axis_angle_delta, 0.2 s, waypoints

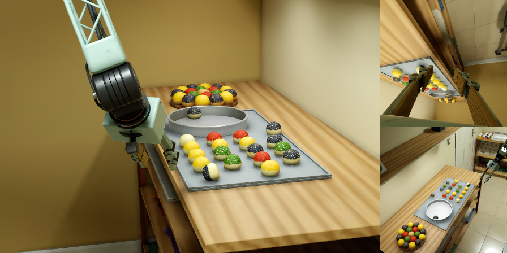R 713 -331 109, 31 63 -71, -89 45 1, 64. Base. Camera 520 -1830 630, 18 94 -28, 98 -19 -2

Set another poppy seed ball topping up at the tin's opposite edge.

position: 5.0 2.4 -0.2; rotation: -0.06 -0.59 -0.80 1.9
base: 0.0 0.0 0.0
